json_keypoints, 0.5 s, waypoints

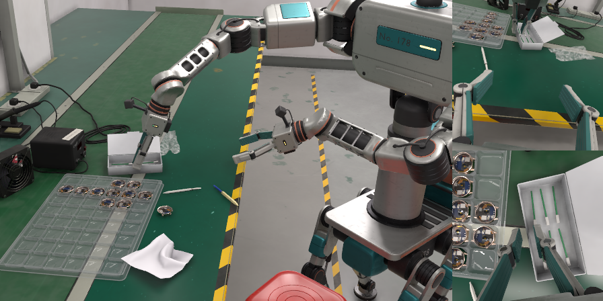R 771 -463 793, 33 -18 -93, -49 -87 0, 22. L 529 -260 843, 59 -69 -42, -76 -65 1, 112. Camera 1524 867 1586, -57 -69 -44, -78 63 2
{"right": {"points": [731.1, -441.1, 904.6, 781.0, -444.6, 793.5, 760.4, -481.3, 793.3]}, "left": {"points": [458.6, -176.8, 893.8, 478.8, -302.7, 844.0, 579.2, -217.0, 843.0]}}

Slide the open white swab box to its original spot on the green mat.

{"right": {"points": [710.6, -428.2, 979.0, 768.6, -414.5, 867.2, 729.0, -485.4, 867.4]}, "left": {"points": [458.3, -176.7, 893.9, 478.5, -302.7, 844.2, 579.0, -217.0, 843.3]}}
